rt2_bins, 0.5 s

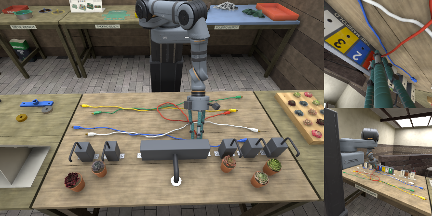R 645 114 54, 60 0 -80, -80 1 -60, 28. Base. Camera 1082 -66 719, -69 2 -72, 3 100 0

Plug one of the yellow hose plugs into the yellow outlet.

0 103 139 145 127 135 157 199 128 128 128
